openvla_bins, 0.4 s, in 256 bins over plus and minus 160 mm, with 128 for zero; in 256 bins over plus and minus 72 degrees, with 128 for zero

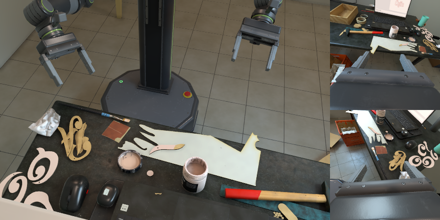R -261 -101 972, 49 87 4, -59 36 -72, 110. L 249 -140 962, -30 93 -22, -95 -29 9, 90. Camera 783, 3 -67 -74

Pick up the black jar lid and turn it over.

137 128 118 112 106 121 255 112 141 101 106 113 134 209
